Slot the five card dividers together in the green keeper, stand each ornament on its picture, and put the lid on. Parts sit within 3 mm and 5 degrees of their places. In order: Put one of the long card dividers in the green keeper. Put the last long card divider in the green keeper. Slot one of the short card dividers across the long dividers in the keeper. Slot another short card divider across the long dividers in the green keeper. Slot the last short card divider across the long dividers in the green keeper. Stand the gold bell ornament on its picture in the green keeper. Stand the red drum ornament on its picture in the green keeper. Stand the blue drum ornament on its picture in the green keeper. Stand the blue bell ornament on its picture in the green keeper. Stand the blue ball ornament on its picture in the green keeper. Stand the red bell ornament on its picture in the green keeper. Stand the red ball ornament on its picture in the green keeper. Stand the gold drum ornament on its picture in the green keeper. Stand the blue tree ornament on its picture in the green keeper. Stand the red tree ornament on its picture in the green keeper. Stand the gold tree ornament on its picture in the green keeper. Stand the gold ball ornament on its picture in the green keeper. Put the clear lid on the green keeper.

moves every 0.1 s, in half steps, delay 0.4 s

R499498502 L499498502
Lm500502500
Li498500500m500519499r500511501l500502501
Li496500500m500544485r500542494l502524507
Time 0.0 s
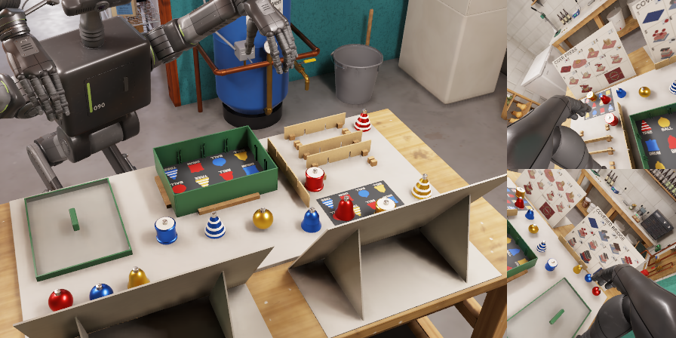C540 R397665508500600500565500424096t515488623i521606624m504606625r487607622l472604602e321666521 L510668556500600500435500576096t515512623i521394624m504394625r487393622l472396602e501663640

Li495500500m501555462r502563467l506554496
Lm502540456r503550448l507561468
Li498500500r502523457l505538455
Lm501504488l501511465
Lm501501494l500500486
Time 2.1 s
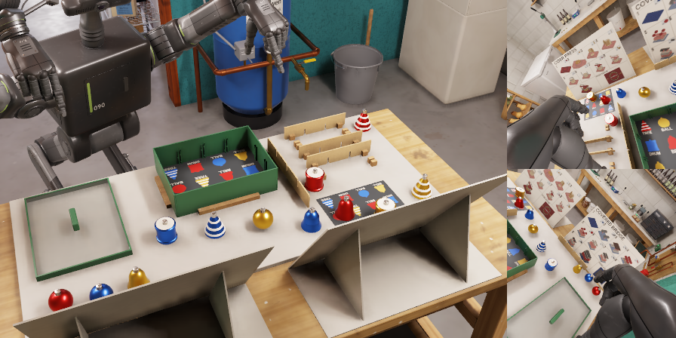C540 R396665508500600501563500423072t515488623i515605624m506544575r490541566l479539560e321666523 L509668554500600500436500577072t515512623i515394624m506456574r490460566l479461560e503663639

B524557438
B523553442
B519544451
B515534462
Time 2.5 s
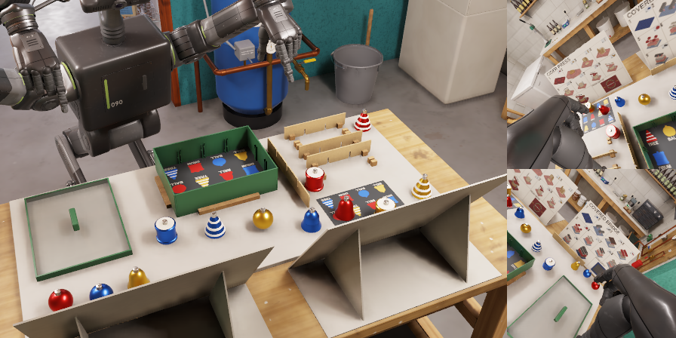C540 R399665513500600500554500416072t515488623i515605624m506544575r490540566l479539560e325665534 L517668545500600500446500584072t515512623i515394624m506456574r490460566l479461560e517664631

B508520478
hold
hold
hold
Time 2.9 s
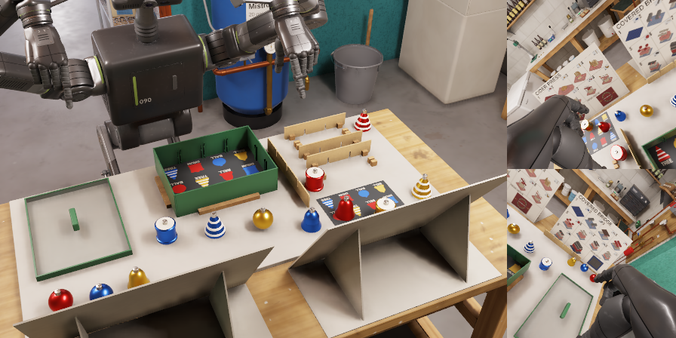C540 R403665518500600500539501408072t515488623i515605624m506544575r490540566l479539560e331666551 L524669530499600500460500592072t515512623i515394624m506456574r490460566l479461560e537663615

hold
hold
hold
hold
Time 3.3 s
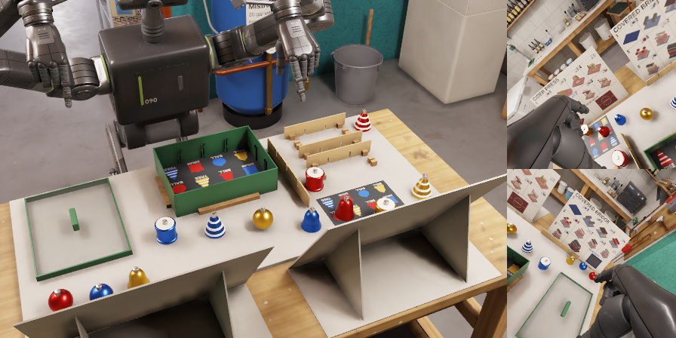C540 R401665519500600500537500407072t515488623i515605624m506544575r490540566l479539560e333666555 L523668528500600500463500593072t515512623i515394624m506456574r490460566l479461560e542663610

hold
hold
hold
hold
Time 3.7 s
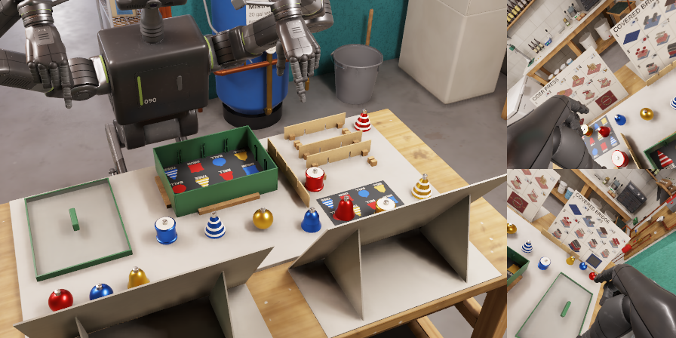C540 R402665518500600501537501407072t515488623i515605624m506544575r490540566l479539560e333666555 L524669528500600500463500593072t515512623i515394624m506456574r490460566l479461560e542663611

L502498513500506500500t500496501i500504501
L501500528497514501500t500490501i500509501
L503506543497524501500t500489501i500512501
L505518548496532501500t500487500i500513500
L505536542496538501500t500488500i500513500
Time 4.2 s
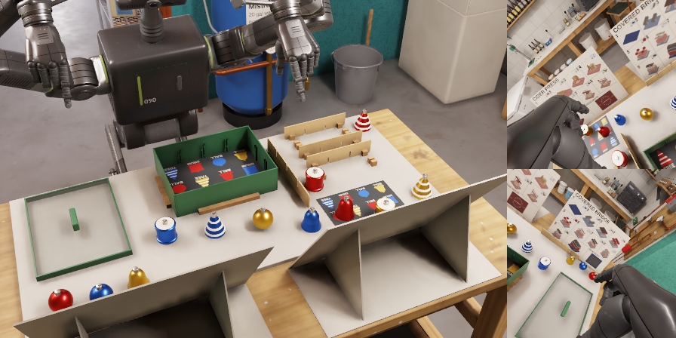C540 R402665518500600500537500407072t515488623i515605624m506544575r490540566l479539560e333666555 L523668528500600500463500593072t515512623i515395624m506456574r490460566l479461560e542663611

L503552528495540503500t500488500i500513500
L503560516497540503500t500486500i500513500
L503560511497542503500t500488500i500512500
L501556509495542503500t500490500i500510500e529548522
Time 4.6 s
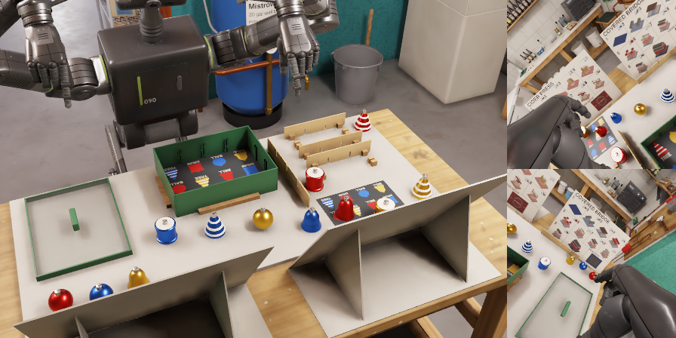C540 R402665518500600500537500407072t515488623i515605624m506544575r490540566l479539560e333666555 L524671535500600498480502598049t515498624i515410625m506456574r490460566l479461560e550670618

L499556508495542503500t500492500i500504500e525546521
L499556508495542503500t500498500i500503500e521542520
L500556506495542503500t500497500i499502500e518542516
L503556505495542503500t500497499i500504499r500500499l500500499e518542510
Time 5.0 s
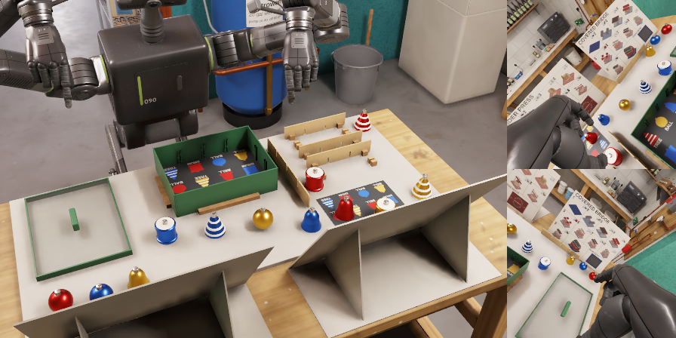C540 R402665518500600500537500407072t515488623i515605624m506544575r490540566l479539560e333666555 L524683538497600496508504600026t515482624i516426625m506456574r490460566l479461560e557681623

L501556504495542503500t501488497i501513497m500500498r500500497l500500498e513546506
L501554504495542503500t500498500i500502500m501500500r500500499l500500499
L501556504496542501500t500493499i500507499m500500499r500500499l500500499
L501558504496542501500t499505502i499493502m500500502r500500502l500500501
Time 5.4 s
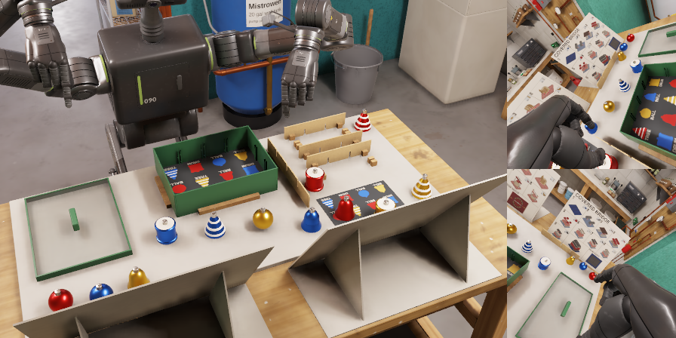C540 R402665518500600500537500407072t515488623i515605624m506544575r490540566l479539560e333666555 L524693539495600494532508594020t515478624i515430625m506457574r490460566l479461560e560687626

L499560502495542503500m500500501
L499560502495540503500r500500501
L501562503495540503500
L499562504496538501500t500501500
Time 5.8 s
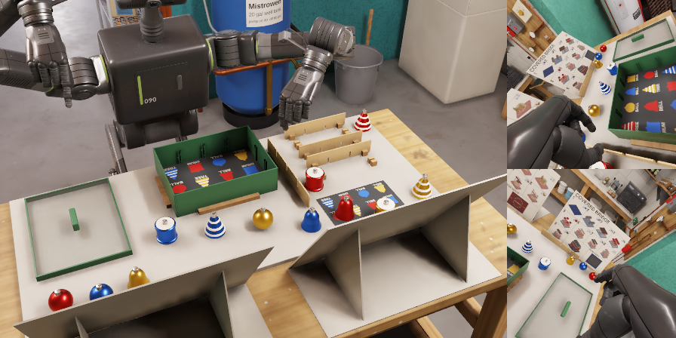C540 R402665519500600500537500407072t515488623i515605624m506544575r490540566l479539560e333666555 L525706540491599493560511579008t515470623i516437624m506457573r490460565l478461558e563697626

L499558502497534501500e498524487
L499544502497524501500
L501530503498514499500
L499514502498506499500
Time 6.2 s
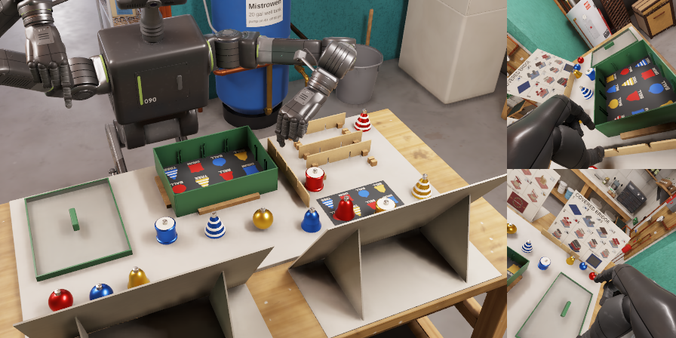C540 R402665518500600500537500407072t515488623i515605624m506544575r490540566l479539560e333666555 L525718540488599492579515559016t515475625i515431626m507457574r490460566l478461559e563705625

hold
hold
L499498502
hold
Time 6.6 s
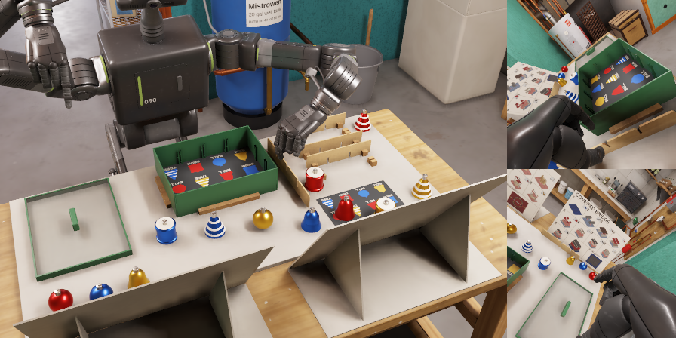C540 R402665518500600500537500407072t515488623i515605624m506544575r490540566l479539560e333666555 L525726540486599493587516547017t515475625i515431626m507457574r490460566l478461559e563707624

hold
hold
L499496504
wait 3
R511498491t500503501i500498501 L498512499t500496500i500504500
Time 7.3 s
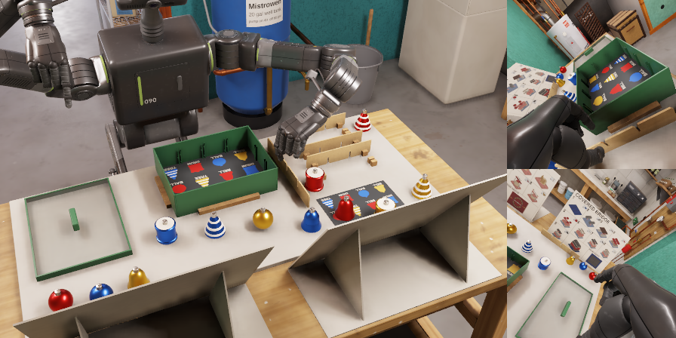C540 R402665518500600500537500407072t515488623i515605624m506544575r490540566l479539560e333666555 L525727540486599492587516546017t515475625i515431626m507457574r490460566l478461559e563707624

R525498475t500508501i500492501 L497528497t500494500i500506500
R547498452498502499500t500511501i500488501 L497538497t500494500i500506500
R563498437t500511500i500489500 L498536499t500495500i500506500
R575498426496502499500t500512500i500493499 L499530502t500495500i500506500
R579498421494504498500t500512500i500492499e575478472 L501522504t500495500i501507500
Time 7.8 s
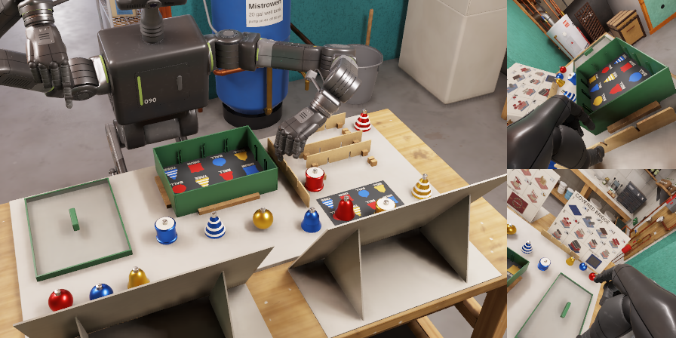C540 R404665516500600500537500407066t515491624i515601625m506544575r490540566l479539560e335665554 L524729540486599492587516546012t515472625i515434626m507457574r490460566l478461559e563709624

R581500420494504498500t500514500i500488500e580478474 L499510502t500495500i501507500
R582502418494504498500t500512500i500488500 Lt500495500i501507500
R582506418494502498500t500511500i500488500 L497496501t500495499i501506499
R580514417494504498500t500509500i500489500 Lt500494499
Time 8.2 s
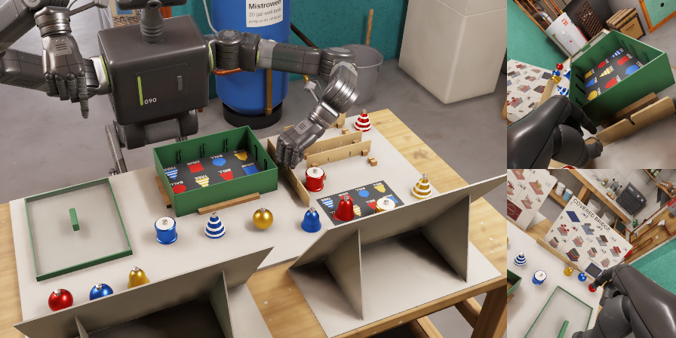C540 R416665504500600499536499407047t515504624i515590625m506544575r490540566l479539560e344662549 L524735539486599493587516546003t515467625i515440626m507457574r490460566l478461559e563711625

R580520419492504497500t500507500i500495500 Lt500496499i500505499
R577528420492504497500t500502500i500496500 Lt501493497i501509497m500500498r500499498l501500498
R576538422492504497500t500499500i500499500 Lt501492497i502511496m500500497r500500497
R574548423t500503499i500494499m500500498r500500498l500500499 L497496501t501491497m500500497r500500497l501499497
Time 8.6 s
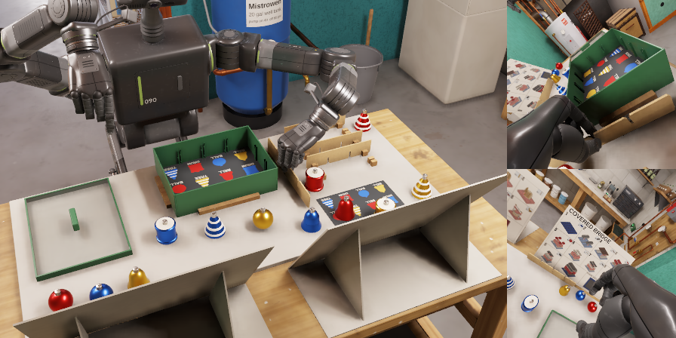C540 R433666487501600497534496406025t515519624i516575625m506544575r490540566l479539560e361659544 L524736539486599492587516546000t515462625i517447626m507457574r490460566l478461559e563711625

R568558430494504498500t500502500i499499500m501500500r500499500l500500499 L497482501t501490497m500500497r500500497
R562568434495504496500t500503500i500497500m500500499r500500499 L497462501m500500497r500500497l501500498
R556580440493504496500t500500501i500502500m500500501r500500501l500500501 L497438501502492501500t501491497i501509497m500500497r500500497l500500498
R547590448492504497500t500499500i500501500 L495426503503484499500e499466497
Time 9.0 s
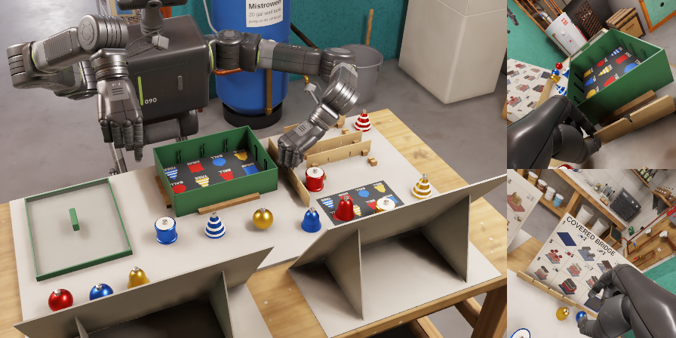C540 R450674470502600493531493405018t515523624i516569625m506544574r490540566l479539560e384663538 L524736539486599492587516546000t515461624i517449625m507457571r490460563l479461557e563711625

R539600460 L493424502503474499500m500500497r500499497l500500498e501462509
R530606466494502498500 L489426501503466499500
R523610476494502498500 L485436499504460501500m500500497r500499497l500499498
R516612482495504496500 L480440496504458501500
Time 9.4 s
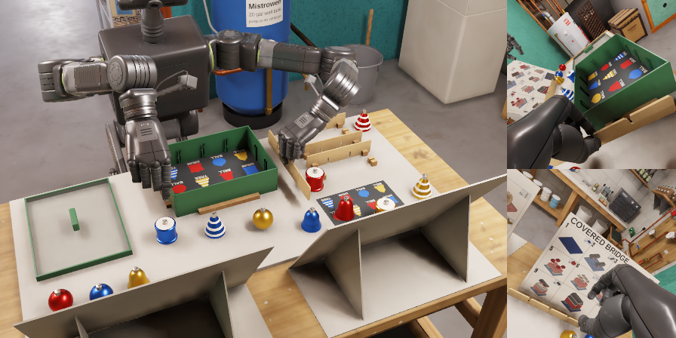C540 R461687458503599490529490405016t515525625i516568625m506543574r490540566l479539559e395669536 L524729539486599493586516549000t515461624i516448626m507457568r490460560l479460555e563709624

R509606490 L476446496502460501500m500499498r500499498l500499498
R504592495496502499500 L470452496503460499500
R501566498 L462460494503460499500
R497542501 L454468491504460499500m500499499r499498499l500499500
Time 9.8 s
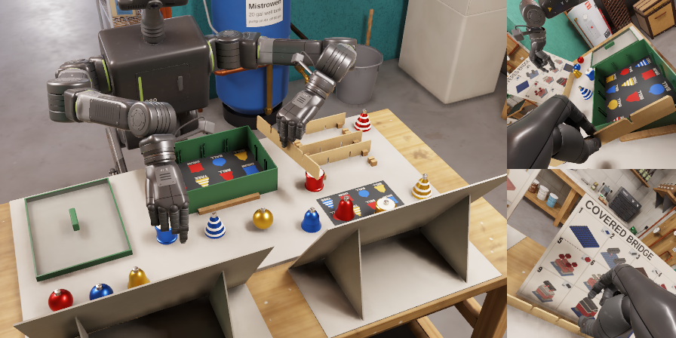C540 R468711451503599486527486405017t515524624i515569625m506544574r490540566l479539560e398681531 L522714539488599492570514570000t515461624i517448626m507457565r490459557l478459552e563701627

R496520501 L451478490504460501500e489464484
L449486489504460501500
L448492491504460499500
L446496491504460499500
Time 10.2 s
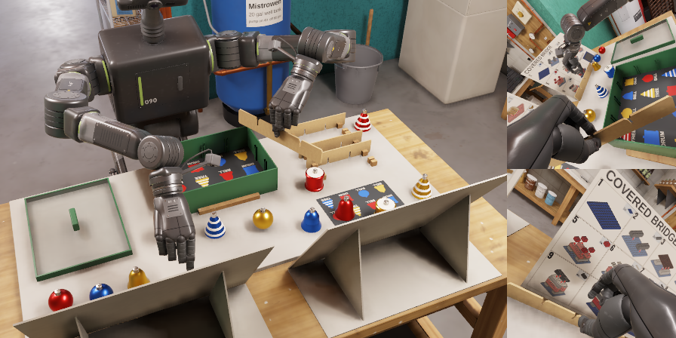C540 R469725450504599485526484405017t515524624i515569625m506544574r490540566l479539560e396686528 L517707538491599491551513585000t515461624i517448626m507456564r490458556l478459551e563696626

L446498491504460499500
L447498489502460501500
L447496489502460501500
L447498489502460501500
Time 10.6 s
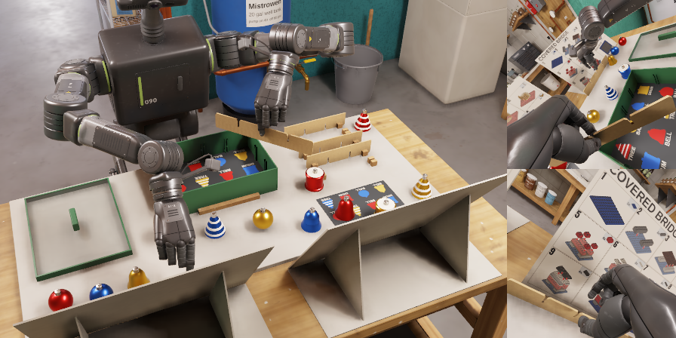C540 R468727450504599485526484405017t515524624i515569625m506544574r490540566l479539560e395688528 L506705535494599492523509597000t515461624i517448626m507455563r490457556l478458551e559688621

L442500489504460499500e455452451
L444502490504460499500e449454449
L442508489504460499500
L445518488502460501500
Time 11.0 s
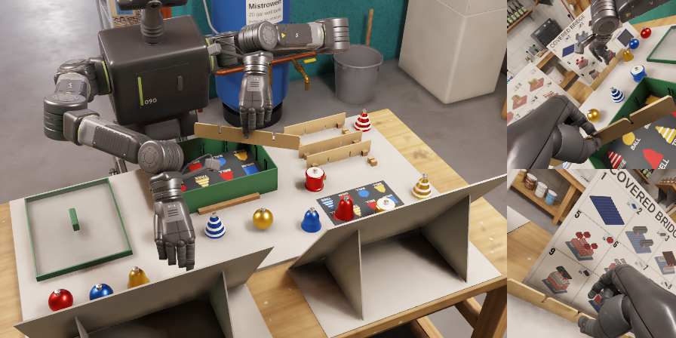C540 R468727450504599485526484405017t515524624i515569625m506544574r490540566l479539560e395688528 L497705533495600492499508600000t515461624i517448626m507455563r490457556l478458551e555683615

L455528489502462501500
L468534494502468501500
L482534498503478499500
L493528502500488500500
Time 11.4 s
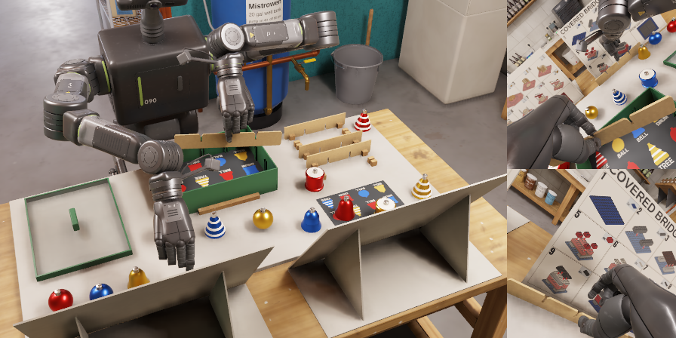C540 R468727450504599485526484405017t515524624i515569625m506544574r490540566l479539560e395688528 L487706531497600494473505596000t515461624i517448626m507455563r490457556l478458551e546674606

L497514503500494500500
L499504504
L499498502
hold
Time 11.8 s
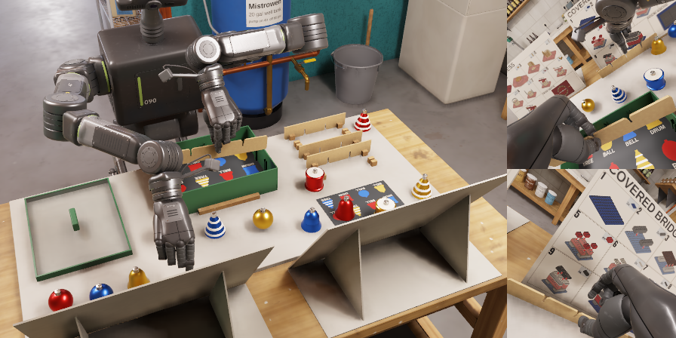C540 R468727450504599485526484405017t515524624i515569625m506544574r490540566l479539560e395688528 L481713529499600495455504589000t515461624i517448626m507455563r490457556l478458551e538672597

hold
hold
hold
R498496506
hold
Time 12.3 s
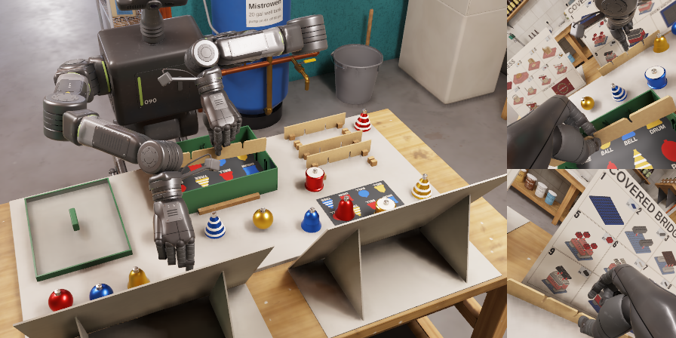C540 R468727450504599485526484405017t515524624i515569625m506544574r490540566l479539560e395688528 L481714529499600495453504588000t515461624i517448626m507455563r490457556l478458551e537672596

R499494504
R499496502
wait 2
L498506506493498496500
L497514509486496491500
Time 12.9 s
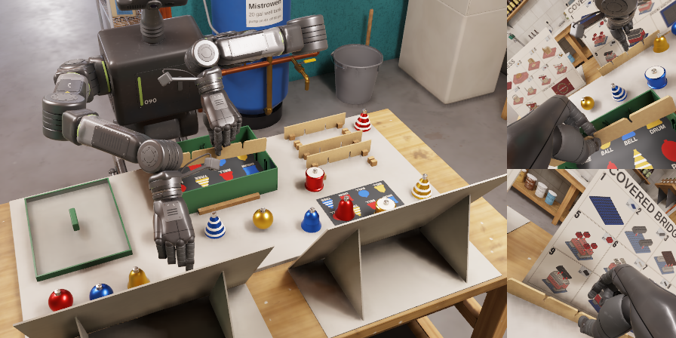C540 R468727451504599485526484405017t515524624i515569625m506544574r490540566l479539560e395687528 L481714529499600495453504588000t515461624i517448626m507455563r490457556l478458551e537672596

L497518509488496492500
L498514506
L499512502
L499510502
L501510503e504502501
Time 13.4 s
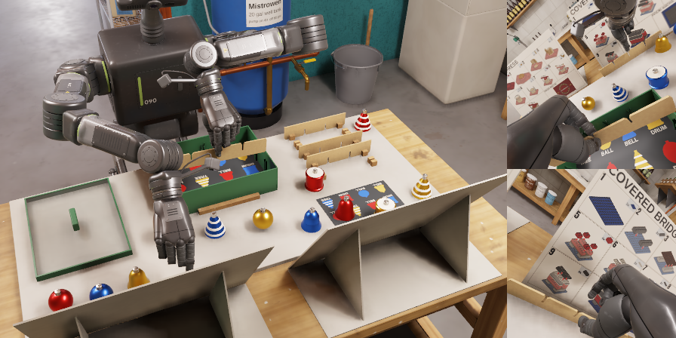C540 R468727450504599485526484405017t515524624i515569625m506544574r490540566l479539560e395687528 L481716530501600491452509587000t515461624i517448626m507455563r490457556l478458551e537672596

L503508505t502491497e503500503
L501508503
L499510502
L497512501501500496500
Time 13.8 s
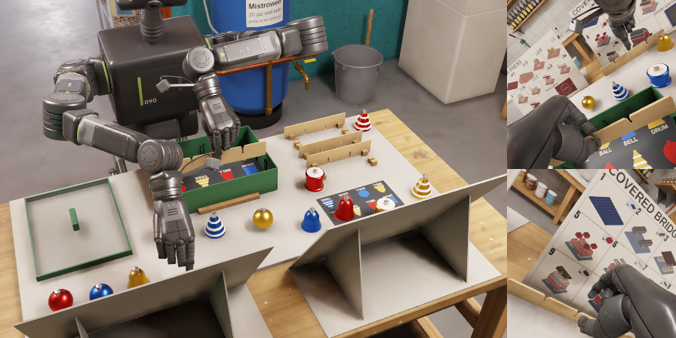C540 R468727450504599485526484405017t515524624i515569625m506544574r490540566l479539560e395687528 L481719530503599488452512587000t515461624i517448626m507455563r490457556l478458551e537673596

L496510501502500494500
L496506501502500494500
hold
hold
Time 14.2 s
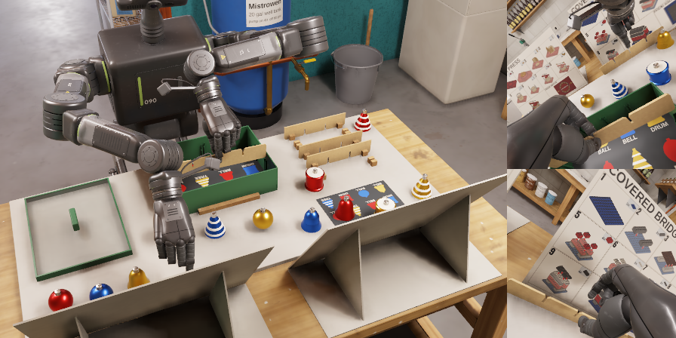C540 R468727451504599485526484405017t515524624i515569625m506544574r490540566l479539560e395687528 L481721530503599488452512587000t515461624i517448626m507455563r490457556l478458551e537674596

hold
L499506504497502501500
L499512504
L501516504497502501500
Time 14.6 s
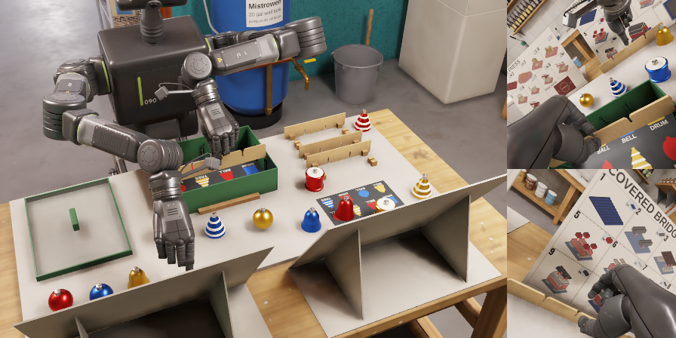C540 R468727451504599485526484405017t515524624i515569625m506544574r490540566l479539560e395687528 L481722530506599489452512587000t515461624i517448626m507455563r490457556l478458551e536673594

L499514502
L499514502
L499514502
L499510502
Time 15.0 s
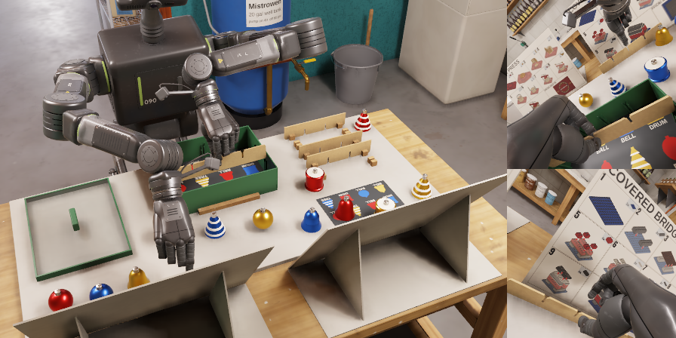C540 R468727451504599485526484405017t515524624i515569625m506544574r490540566l479539560e395687528 L481724530505599488453513587000t515461624i517448626m507455563r490457556l478458551e537675595

hold
hold
hold
L497512501501500496500
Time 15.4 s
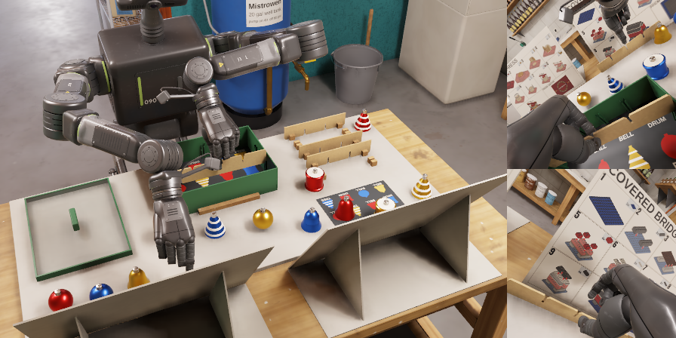C540 R468727451504599485526484405017t515524624i515569625m506544574r490540566l479539560e395687528 L481726530505599488453513587000t515461624i516448626m507455563r490457556l478458551e537676594

L497522501503500492500
L497530501
L497532501503500497500
L497530501
L497526501e498508493
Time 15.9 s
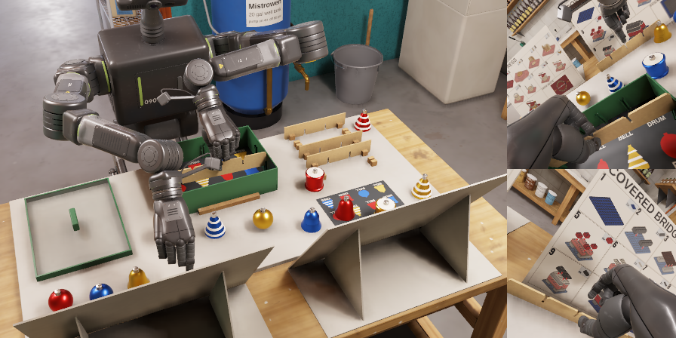C540 R468726451504599485526484405017t515524624i515569625m506544574r490540566l479539560e395687528 L481727530506599488453514587000t515461624i516448626m507455563r490457556l478458551e537676594

L497520501
L497516501
hold
L499506502
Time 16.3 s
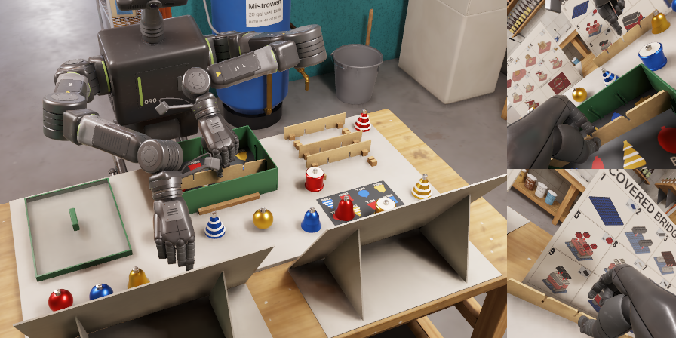C540 R468727451504599485526484405017t515524624i515569625m506544574r490540566l479539560e395687528 L481733530509599490453513587000t515461624i516448626m507455563r490457556l478458551e536679591

hold
hold
R499512504501502498500t500505500i500496500 Lt501496499i501505499
R499528504 L499500502t500501500i500501500
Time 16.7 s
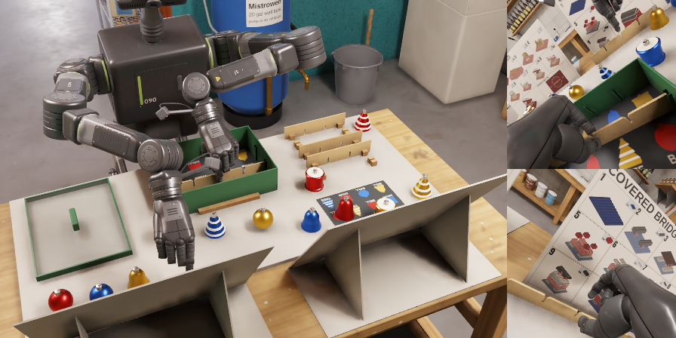C540 R468727451504599485526484405017t515524624i515569625m506544574r490540566l479539560e395687528 L481736530509599489453513587000t515461624i516448626m507455563r490457556l478458551e536679591

R497540503i500495500 Li500499500
R497538501t500504500i500495500 Lt500502500i500498500
R497530501t500504500i500495500 Lt500502500i499497500
R499522502i500495500 L499496504t500502500i499496500
R499510504t500504500i501495500 L499480504t501508500i498484500m500501504r500502504l501502502
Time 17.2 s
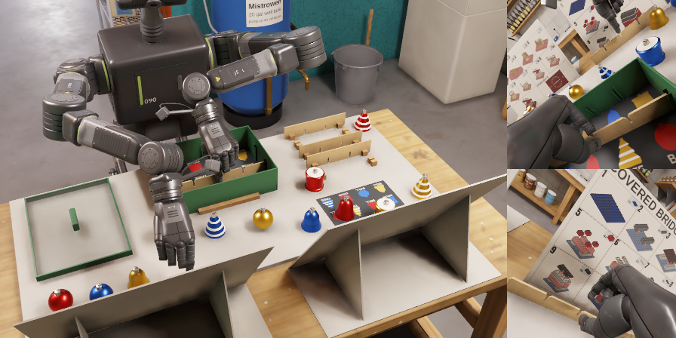C540 R468729451504599485525484404012t515527624i516567625m506544574r490540566l479539560e395688528 L481736530509599489453513587000t515461624i517448626m507455563r490457556l478458551e536679591

R499504504t500504500i501495500 L499460504t501513500i498476498m500502507l500501503
Rt500504500i501495500 L505430504t500510500i498479498m500503505r500502507l501502505
Rt500504500i500495500 L514412509i500494499m500502504r500500504l500501503
Rt499504500i500495500 L548424526t500501500i501503501m500499505r500500504e537476554
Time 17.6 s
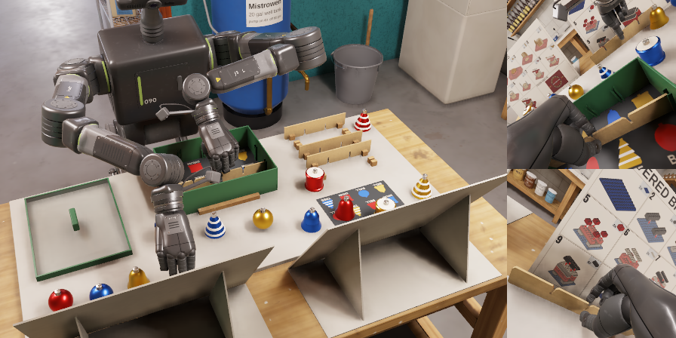C540 R468736451504599485525484404004t515532624i516560626m506544574r490540566l479539560e394691527 L481736530509599490453513587000t514465624i516447626m507455563r490457556l478458551e536679591

Rt499504500i500496500 L582452544501500503500l500500502e564494580
Rt500503500i500498500e506496502 L606478554i500503500r500500502e581514599
R501494503t501504499i501494498m500500499r500500499l500500499 L611488558503500503500r500500502e579526604
R501478503t501507497i502490496m500500497r500500497l500500497 L611496558503502503500l501500502
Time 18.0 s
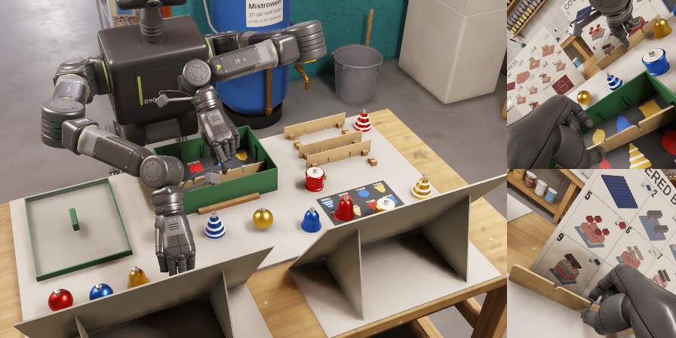C540 R468737451504599485525484404000t515536624i517555626m506544574r490540566l479539560e394691527 L482724531509599490453513587019t515475624i514425625m507458569r490459562l478460556e537675594

R499460504t501508497l501500497 L608498557503502503500m500500501r500501501
R499428510t501511496i501494498m500500497r500500497 L610498557504500501500r500501501
R499410523502500501500t501510497i500496499m500500497r500500497l501501497 L608498557504500501500e542548609
R501404549m500500497r500500497 L608498557503500503500e529544609
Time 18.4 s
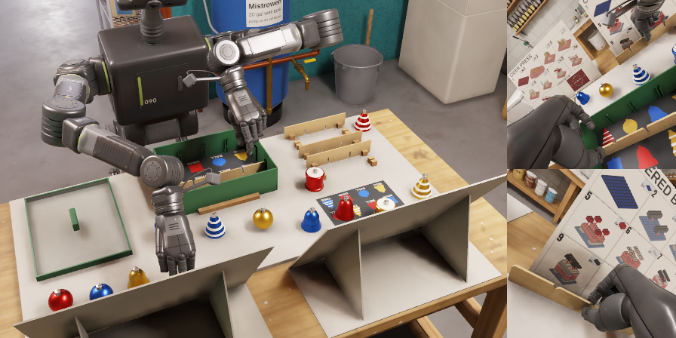C540 R468736451504599485525485404000t515538625i517551625m506544574r490540566l479539559e394690527 L503718542507599491453511588017t515476624i515431625m507456573r490459565l478460558e554677617

R502416577504500499500i501495498m500500497r500500497l500500498 L610498557503500503500
R503440600504500499500t501510497m500500497r500500497l500500498 L608502557504500501500l500501500
R503462613506500500500 L604510554504500501500
R505482620i501492497m500500497r500501497l500501498 L594522548
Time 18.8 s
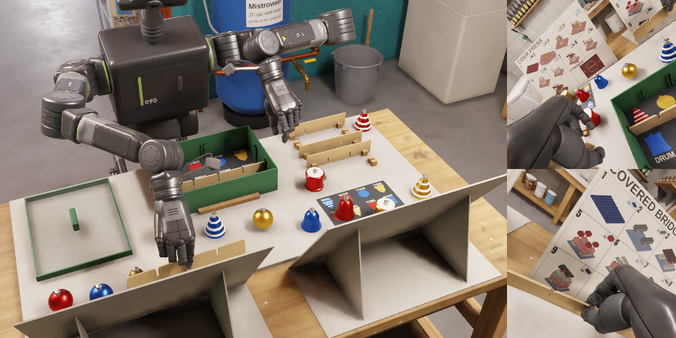C540 R469725452504599485525485404000t515537625i517550625m506544570r490540562l479539556e394685528 L522718551505600493454509588017t515476624i515431625m507456574r490460566l479460559e562685634

R507492620506500500500 L575532540502500501500
R506498622 L546536526502500501500
R505498624506500500500t502508497m500501498r499501499l500501499 L522530511
R505500624506500500500 L501518503
